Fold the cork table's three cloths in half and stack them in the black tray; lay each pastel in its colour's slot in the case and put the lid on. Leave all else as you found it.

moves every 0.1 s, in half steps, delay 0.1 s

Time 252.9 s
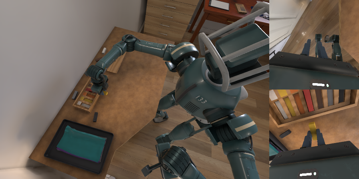C561 R457683341501600500535499594018e499637402 L538659249500600500484500599024e593616199

R429500464500498502500
R435500470
R439500478500498502500
R448502488
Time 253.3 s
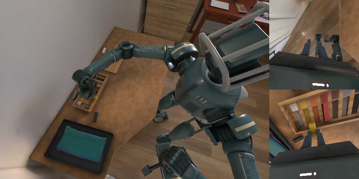C561 R442683334501600501534499594018e496636385 L538659249500600500484500599024e593616199

R458506496
R470526503499498502500
R483546504
R493546504
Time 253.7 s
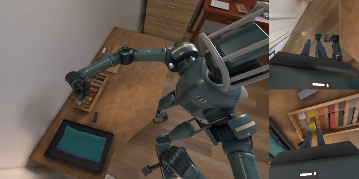C561 R436688334500600500532500595018e496637378 L538659249500600500484500599024e593616199

R496534501
R498516500
hold
R500500500
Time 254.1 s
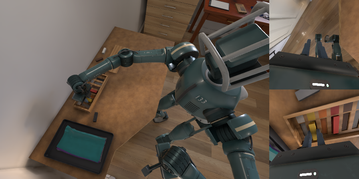C561 R435693334500600500533500595018e496639378 L538659249500600500484500599024e593616199

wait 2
R502502501
R502504501
R500506502501502498500
R500506500
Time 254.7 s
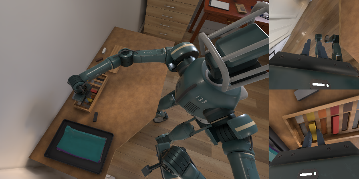C561 R435694334500600500533500594018e496640377 L538659249500600500484500599024e593616199

R500506500500500500500
R500506500
R500506500
R500504500
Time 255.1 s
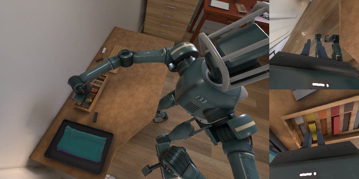C561 R435695334500600500533500594018e496640377 L538659249500600500484500599024e593616199

R500504500
R500506500
R500506500
R500504500
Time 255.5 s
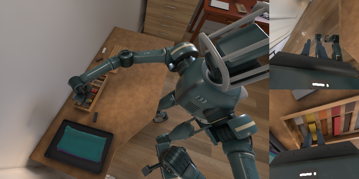C561 R435696334500600500533500594018e497641377 L538659249500600500484500599024e593616199

R500504500
R500506500
hold
R500500500
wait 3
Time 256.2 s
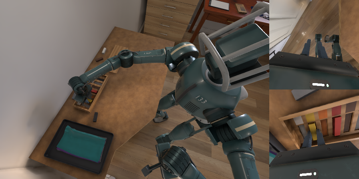C561 R435697334500600500533500594018e497641377 L538659249500600500484500599024e593616199

hold
hold
R500500500500500500507
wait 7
R500486500
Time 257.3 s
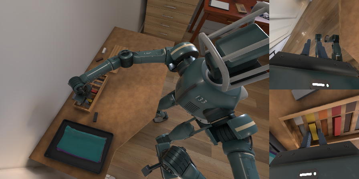C561 R435697334500600500533500594025e497641377 L538659249500600500484500599024e593616199

R500472500500502500505
R503462495500508500500
R506460490500516500508
R510464481500526500500
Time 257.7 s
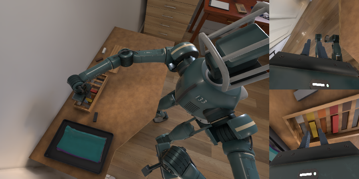C561 R436690334500600500537500593034e496638377 L538659249500600500484500599024e593616199

R516474472500532502500
R517486469500534502500
R516496472500534500500
R514500472500534500500
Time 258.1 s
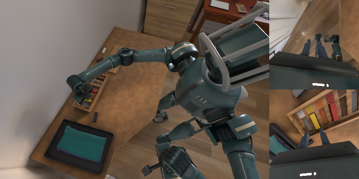C561 R439686328500600501558500581036e496636376 L538659249500600500484500599024e593616199

R514500472500534500500
R514502474500534500500
R514502474500534500500
R514502474500534500500
